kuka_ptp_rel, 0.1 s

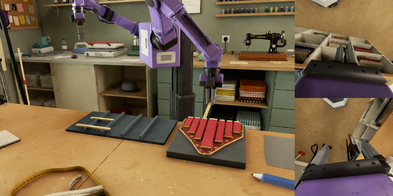R joints 119 5 90 66 69 129 -162, 487 41 314, 0 0 -100, 0 100 0, 94. L joints 152 35 -106 132 77 -48 -94, -47 530 40, 0 0 -100, -84 55 0, 11. Torso joints 780. Camera 455 1491 408, -21 -93 -31, -97 23 -3

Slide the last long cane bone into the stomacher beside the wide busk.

R: PTP_REL {A1 0.08, A2 -0.03, A3 0.02, A4 0.02, A5 0.01, A6 0.06, A7 0.02}
L: PTP_REL {A1 -0.47, A2 0.14, A3 0.44, A4 -0.65, A5 -0.02, A6 -0.63, A7 0.91}
L: GRIP(0.0)
